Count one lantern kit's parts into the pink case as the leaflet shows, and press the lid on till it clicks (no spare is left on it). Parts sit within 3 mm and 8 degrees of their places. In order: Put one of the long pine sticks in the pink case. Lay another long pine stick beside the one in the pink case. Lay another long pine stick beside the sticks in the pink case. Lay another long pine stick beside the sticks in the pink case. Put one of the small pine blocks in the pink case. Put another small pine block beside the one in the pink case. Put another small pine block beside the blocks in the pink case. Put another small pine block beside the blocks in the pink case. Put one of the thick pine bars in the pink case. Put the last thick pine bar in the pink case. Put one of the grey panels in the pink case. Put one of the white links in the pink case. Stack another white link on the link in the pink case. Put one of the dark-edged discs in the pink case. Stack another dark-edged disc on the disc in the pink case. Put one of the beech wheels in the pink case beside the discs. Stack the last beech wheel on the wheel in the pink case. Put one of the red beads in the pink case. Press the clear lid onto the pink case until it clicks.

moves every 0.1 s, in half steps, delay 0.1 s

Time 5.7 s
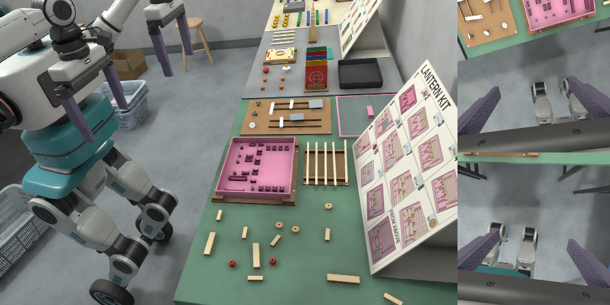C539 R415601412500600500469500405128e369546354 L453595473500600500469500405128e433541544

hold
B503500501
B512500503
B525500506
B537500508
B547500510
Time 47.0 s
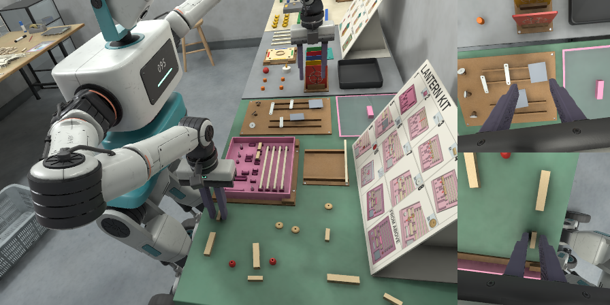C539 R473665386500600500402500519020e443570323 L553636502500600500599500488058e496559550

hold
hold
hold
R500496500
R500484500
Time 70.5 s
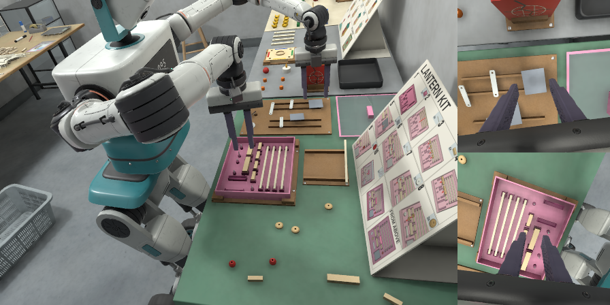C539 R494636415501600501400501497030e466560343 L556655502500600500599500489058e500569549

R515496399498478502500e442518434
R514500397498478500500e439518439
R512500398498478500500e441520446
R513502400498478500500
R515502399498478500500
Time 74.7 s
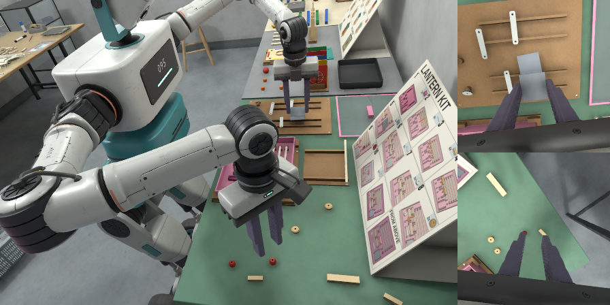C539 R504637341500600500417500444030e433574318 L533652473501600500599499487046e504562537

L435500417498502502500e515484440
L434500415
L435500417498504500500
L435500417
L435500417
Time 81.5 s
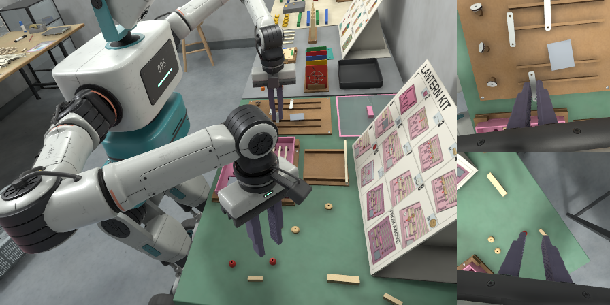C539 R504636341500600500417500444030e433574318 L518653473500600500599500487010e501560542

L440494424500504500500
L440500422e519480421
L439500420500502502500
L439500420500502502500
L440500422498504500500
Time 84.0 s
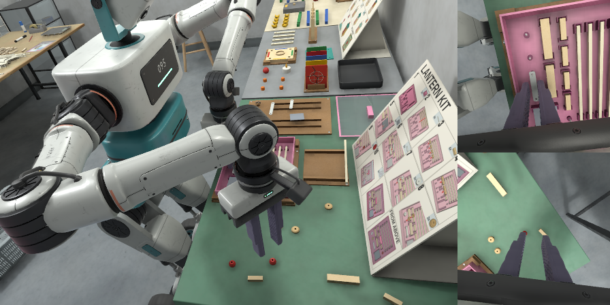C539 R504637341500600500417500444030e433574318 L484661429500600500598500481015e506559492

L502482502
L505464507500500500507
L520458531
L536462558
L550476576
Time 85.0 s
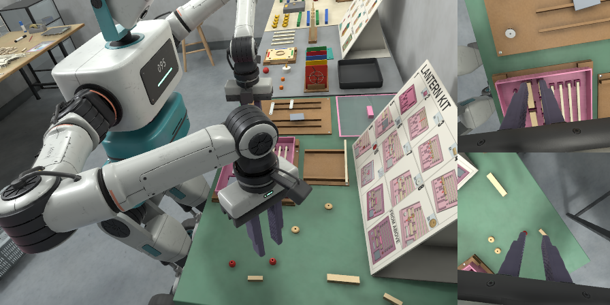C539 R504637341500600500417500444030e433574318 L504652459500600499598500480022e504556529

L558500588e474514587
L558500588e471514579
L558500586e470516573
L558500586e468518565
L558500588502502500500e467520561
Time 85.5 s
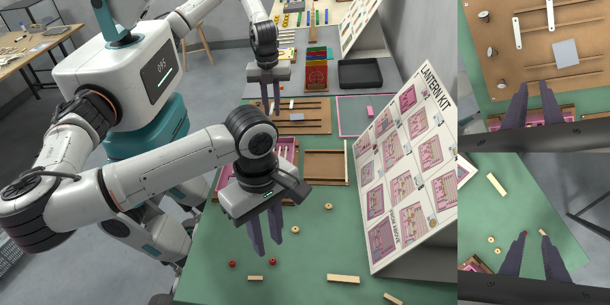C539 R504637341500600500417500444030e433574318 L521652485500600499598500480022e496561551

L558500588
L555504585e473536550
L550510578
L538514560
L523516536
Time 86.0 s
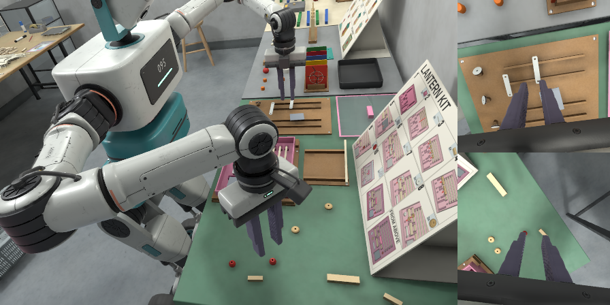C539 R504637341500600500417500444030e433574318 L533654504500600500598500479022e489569563

L511512516
hold
hold
hold
hold
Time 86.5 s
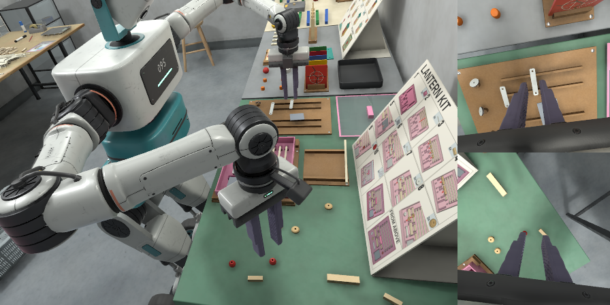C539 R504637341500600500417500444030e433574318 L535655506500600500598500479022e489570563

L500518500
L500534500
L500534500
L500524500
L500512500
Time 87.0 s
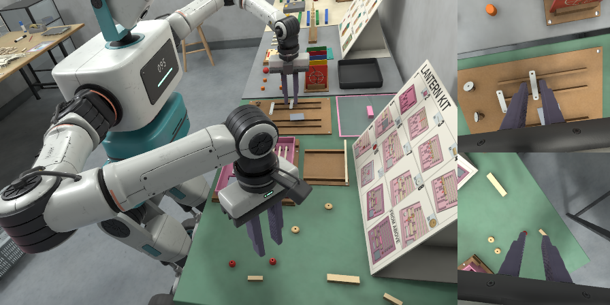C539 R504637341500600500417500444030e433574318 L535662506500600500598500479022e491572563

hold
hold
L500500500500500500486
hold
hold
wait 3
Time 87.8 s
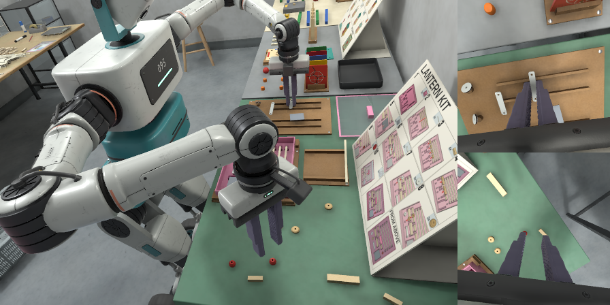C539 R504637341500600500417500444030e433574318 L535662506500600500598500479010e491572563

L500490498
L498472498
L489460484
L471456457
L456464431e515474475
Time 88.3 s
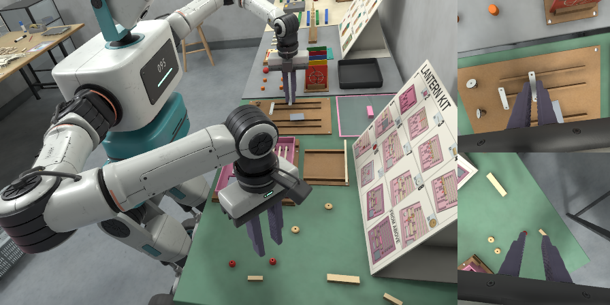C539 R504636341500600500417500444030e433574318 L533656504500600500598500480010e490569562

L447482419e525472460
L444496413e531478453
L442500412e534478444
L442500412498498500500e534478436
L444500413
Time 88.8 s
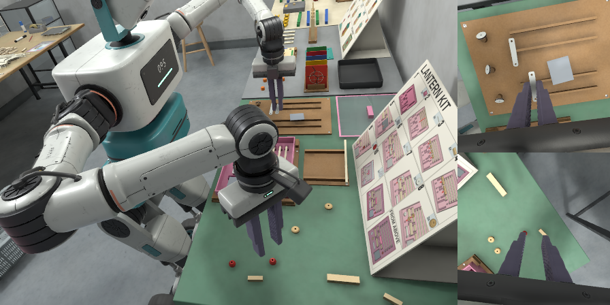C539 R504636341500600500417500444030e433574318 L517652479501600501598499480010e499562548

L444500411
L442500412
L442500412
L442500414e519484409
L444500413e512482404
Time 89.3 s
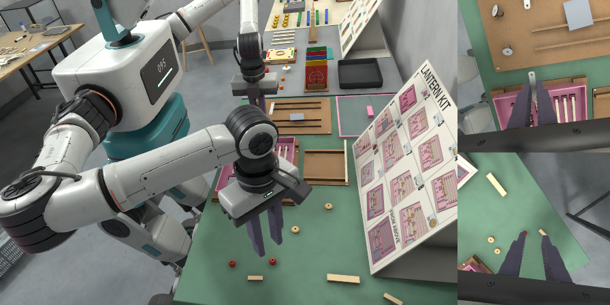C539 R504637341500600500417500444030e433574318 L503652457501600501598500480010e507559524

L444500411
L442502414498498502500
L445504417
L455510429
L468518451
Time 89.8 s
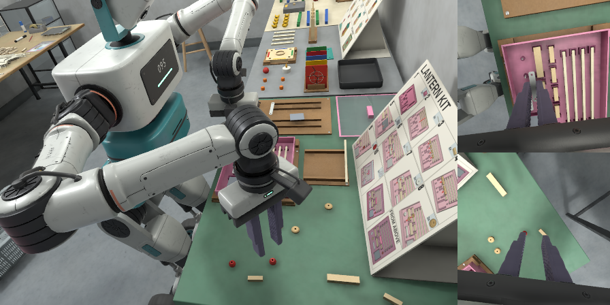C539 R504637341500600500417500444030e433574318 L487653434500600501598500481010e507558499

L482516473
L494508491
hold
hold
hold
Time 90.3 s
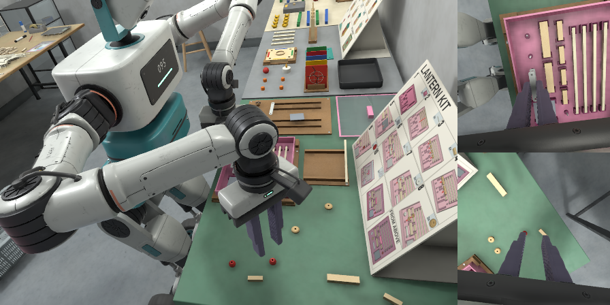C539 R504637341500600500417500444030e433574318 L484656429500600500598500481010e507559495

L500506500
L500514500
L500518500
L500518500
L500516500
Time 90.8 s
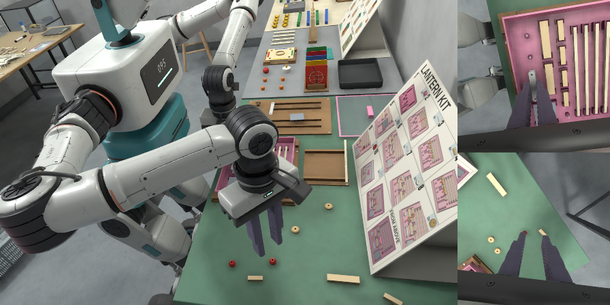C539 R504637341500600500417500444030e433574318 L484659429500600500598500481010e507561494

L502512500500500498505
L502512500
hold
hold
R500498500 L498496500
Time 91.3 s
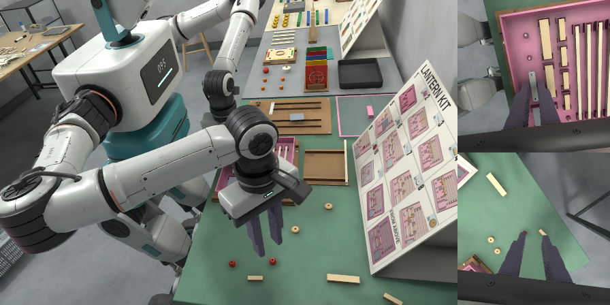C539 R504637341500600500417500444030e433574318 L484661429500600500598499481015e507562493

L498480502
L502464508498500500516
L509460537494500501500
R500500500 L517466568490500502500e501476600
L521480588489500504500
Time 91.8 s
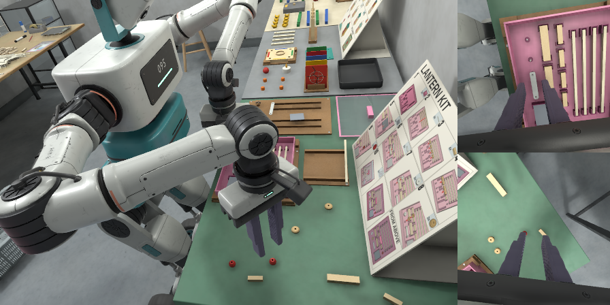C539 R504637341500600500417500444030e433574318 L486654434500600497598499481031e507557506

L523492595491500504500
L524498599490500502500
L524500599490500502500
L524500599490500502500e450526640
L524500599490500502500e433532638
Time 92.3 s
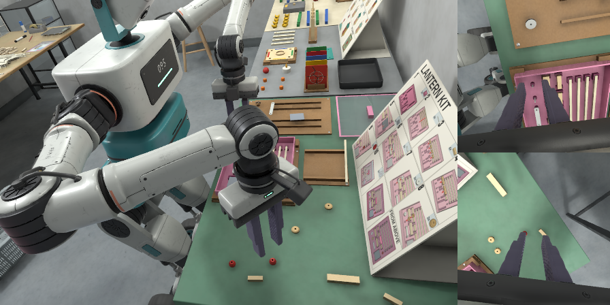C539 R504637341500600500417500444030e433574318 L492652461498599485598500481031e500562545

L524500599490500502500e418542632
L524500601491500504500e406552621
L524500601491500504500e396556604
L524500599490498502500
L524500599490498502500
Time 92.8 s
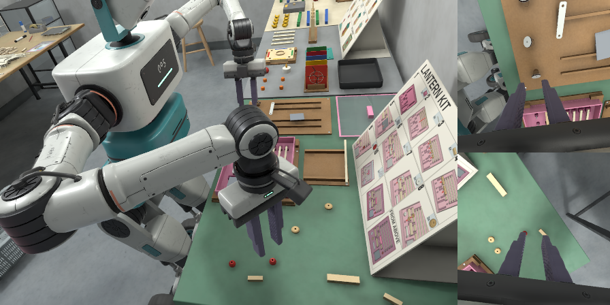C539 R504636341500600500417500444030e433574318 L498652487496596474598500481031e473577577

L526500601492500502500
L524504599493500504500
L522508591493500504500
L518514570494500501500
L511518545496500501500
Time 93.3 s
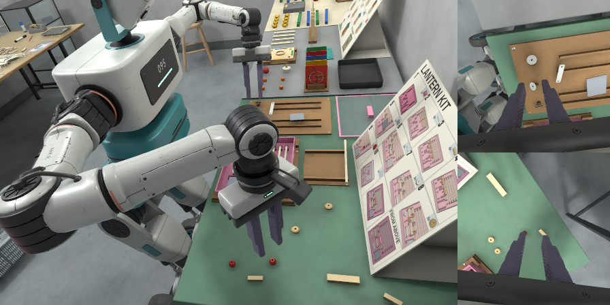C539 R504636341500600500417500444030e433574318 L504653513494593464598499482031e450591586

L506512521
L502504508
L500500502
hold
L502502500
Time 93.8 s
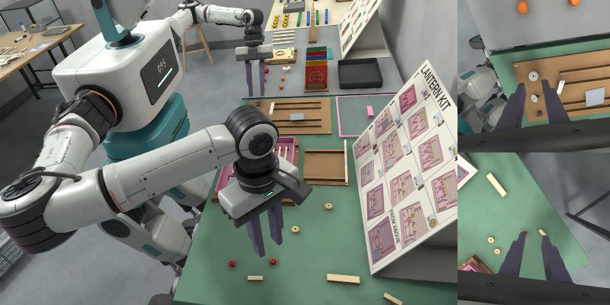C539 R504637341500600500417500444030e433574318 L505655517494593463598500482031e449592586

L502514500500498500500
L500526500498494500500
L500530500
L500528502
L500522502
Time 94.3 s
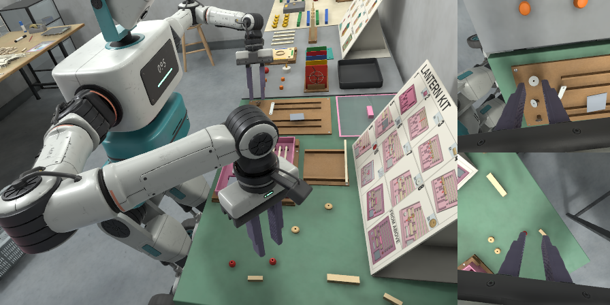C539 R504636341500600500417500444030e433574318 L505660517494592462599500485031e448592586

L500514500
hold
hold
L500500500500500500484
hold
hold
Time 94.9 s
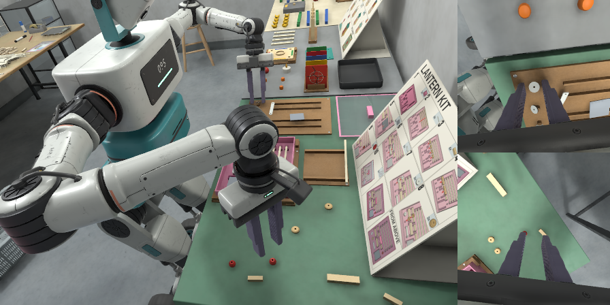C539 R504636341500600500417500444030e433574318 L505663517494592462599500484031e448592586

hold
L500496500
L500482500
L499466496502504500500
L495458483509512494500
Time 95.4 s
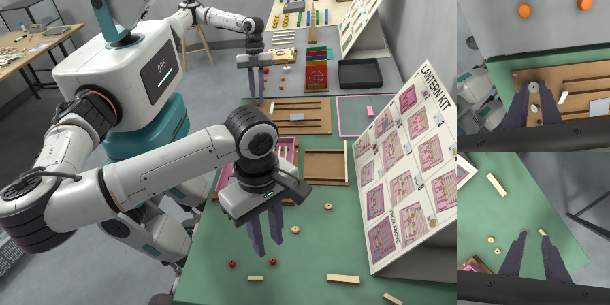C539 R504636341500600500417500444030e433574318 L505660517494592462599500484019e448591586

L489458465516520489500
L486470450520526486500
L484486438518528486500
L481496434516526487500
L481500434516526487500
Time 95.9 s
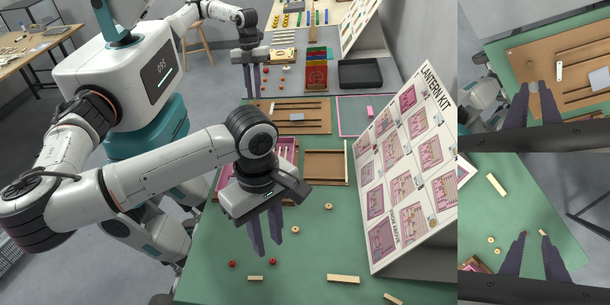C539 R504637341500600500417500444030e433574318 L502652505499597478593493463019e464583582

L483500434518526486500e594448451
L483500434518526486500e600442429
L483500436518526486500e596444420
L483500436516526487500e590448401
L485500434516526487500
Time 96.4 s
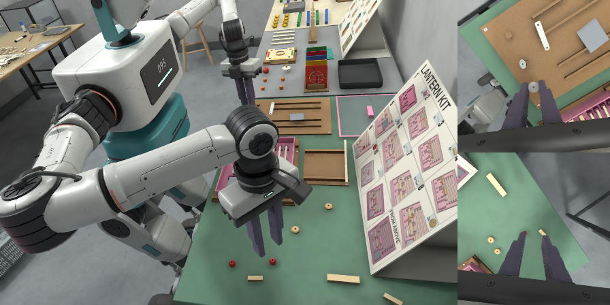C539 R504637341500600500417500444030e433574318 L497652487509599495580490440019e491568561

L483500434516526487500
L484498432518526486500
L485498434518526486500
L484500432518526486500e533472359
L485500434516526487500e515478360
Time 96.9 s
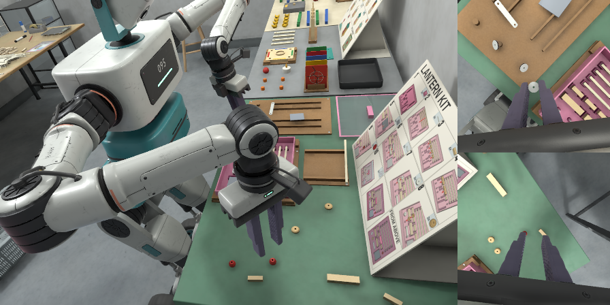C539 R504637341500600500417500444030e433574318 L493652469522597508562493422019e507559524

L485502434516526487500e502484365
L485508436516526487500e493494371
L488514449514522487500e492506396
L491518467511516492500e492510426
L497514484505508495500
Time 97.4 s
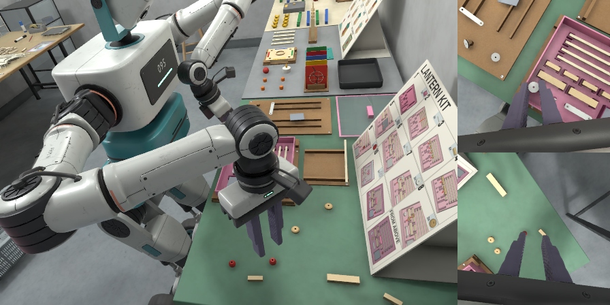C539 R504637341500600500417500444030e433574318 L489654453536592516542499409019e506558493

hold
hold
hold
L500510500
L500520498
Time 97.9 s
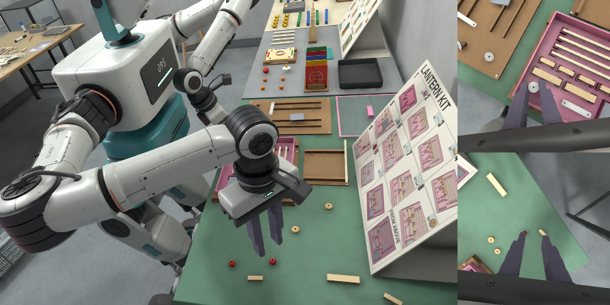C539 R504637341500600500417500444030e433574318 L489656452538591516540500408019e506558491

L500520498
L498516500
L498512502
L500508500
L500508500
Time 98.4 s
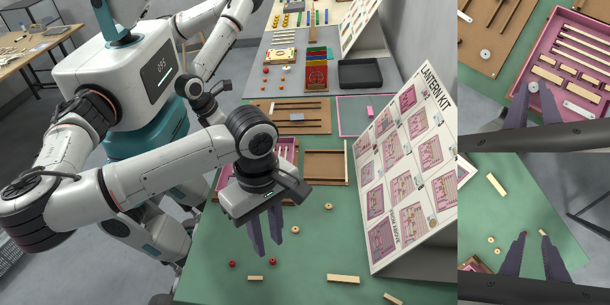C539 R504637341500600500417500444030e433574318 L489660451538591516540500408019e506561489

L500508500500500502510
L498504500500500500505
hold
hold
hold
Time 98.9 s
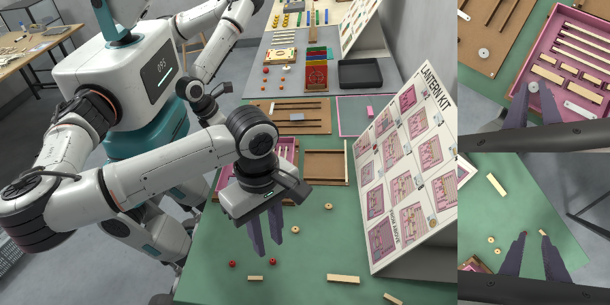C539 R504637341500600500417500444030e433574318 L489661451538591516540500408019e506561489

hold
hold
hold
L500498500
L502484500
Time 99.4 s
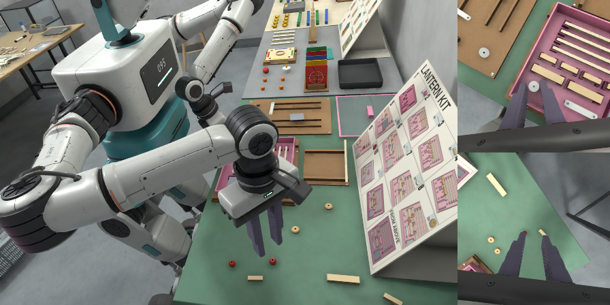C539 R504637341500600500417500444030e433574318 L488661452538591516540500408024e506561489

L502468502500498500507
L504462509498486502500
L506468519496472503500
L509476527496466503500
L511484535498466502500
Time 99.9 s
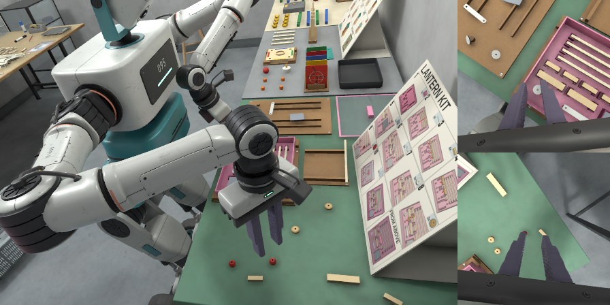C539 R504637341500600500417500444030e433574318 L490653455533592520555499417031e506557496

L512490538498466502500
L512496538496466503500
L512498538496466503500
L512500538498466502500
L514500538498466502500
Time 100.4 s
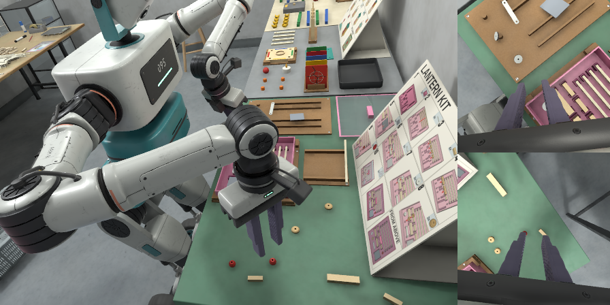C539 R504636341500600500417500444030e433574318 L493651466523593527579498439031e508557509

L514500538496466503500
L512502538496466503500
L512504538498466502500e495500546
L514504538498466502500
L513506536498468500500
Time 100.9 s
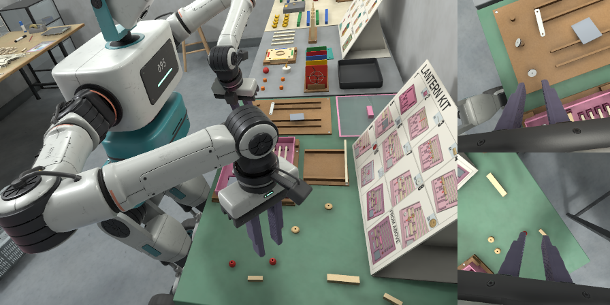C539 R504637341500600500417500444030e433574318 L496652476511595530594500467031e507558523

L510512531498470500500
L507516523498474502500
L504512511498484500500
hold
L500500500500500500500
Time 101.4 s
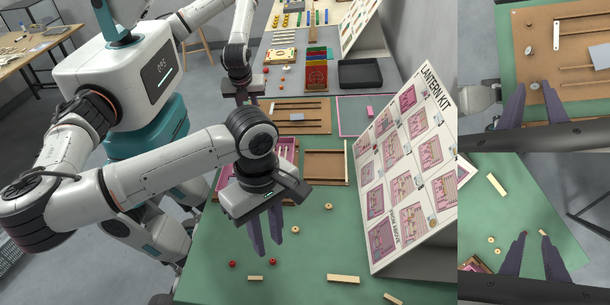C539 R504636341500600500417500444030e433574318 L498655481505595529599500485031e506561529

hold
hold
L500514500498498500500
L500528500
L500532502498498500500
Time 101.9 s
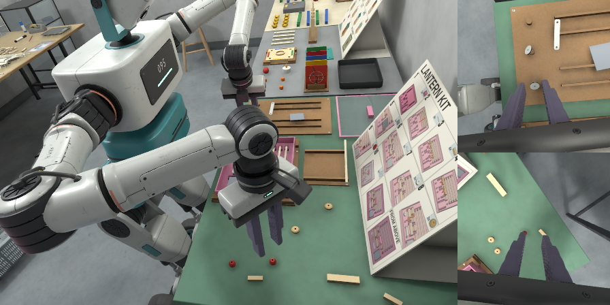C539 R504636341500600500417500444030e433574318 L498658481504596529599500486031e507563529

L500528500
L500520500
L500512500
L500506500
hold
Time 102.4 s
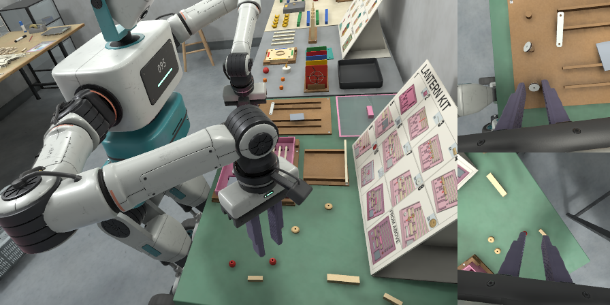C539 R504637341500600500417500444030e433574318 L498663481504596528599500487031e508566529

hold
L500498500500500500485
hold
L500500500
hold
L500498500
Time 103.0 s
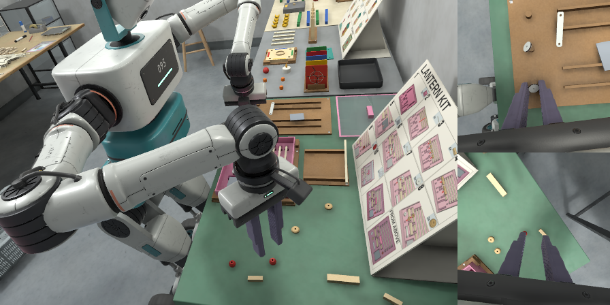C539 R504636341500600500417500444030e433574318 L498663481504596528599500487019e508565529

L500484500500502500500
L500470498498506502500
L499468494493514507500
L498472490490524510500e487488527
L495478485488530513500e489490527
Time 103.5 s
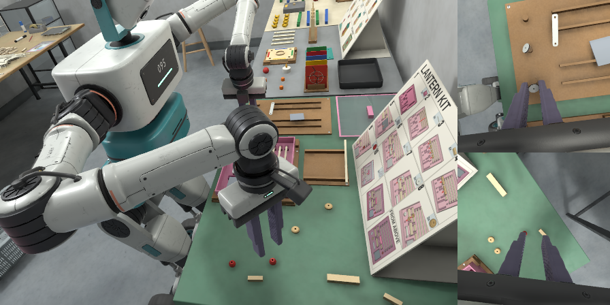C539 R504637341500600500417500444030e433574318 L498656480502597524597504476019e506563533

L494482479488530513500
L493488475488530513500
L493492473487530515500
L492494471487530515500
L492494469486528513500
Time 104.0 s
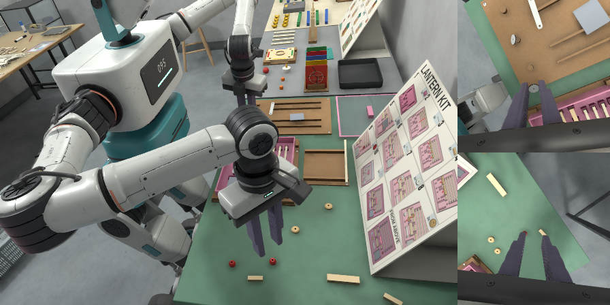C539 R504636341500600500417500444030e433574318 L496653473495599512585511448019e505564537

L490496471486528513500
L490498471486530513500
L490500471488530513500
L492500469488530513500
L490500471486530513500
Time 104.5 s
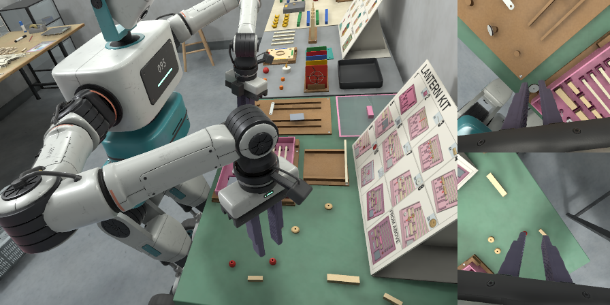C539 R504637341500600500417500444030e433574318 L494652465485599503566513426019e506569536

L490500471486530513500
L490502471486530513500
L490502471486530513500e507514486
L489502474488530513500
L491502473488530513500
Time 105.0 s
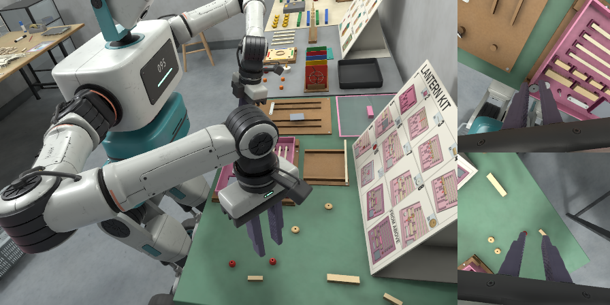C539 R504636341500600500417500444030e433574318 L491652458473596497540509409019e509574533

L491506473486530513500
L491508475486528513500
L492514481488528513500
L493516485488526511500
L496510493493516505500
